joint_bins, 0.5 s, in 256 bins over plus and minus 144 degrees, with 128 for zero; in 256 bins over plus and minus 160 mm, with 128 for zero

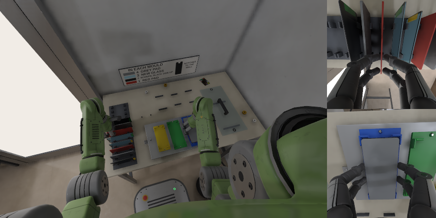R joints 15 -25 44 77 139 120 34, 397 -283 28, -1 0 -100, 1 100 0, 71, tips 18 -44 147, 18 43 147, -18 43 147, -18 -44 146. L joints -1 -15 60 51 140 119 141, 487 188 65, -1 0 -100, -100 1 1, 5, tips 18 11 146, 18 -10 146, -18 -10 146, -18 10 146. Torso joints 818. Base. Head -15 58. Camera 99 -18 824, 51 -14 -85, -26 -97 0

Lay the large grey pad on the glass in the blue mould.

128 128 128 128 128 128 128 161 128 122 128 128 134 128 128 134 128 128 122 128 128 128 127 128 128 127 128 12 128 126 128 128 130 128 128 130 128 128 126 128 128 128 128 128 128 128
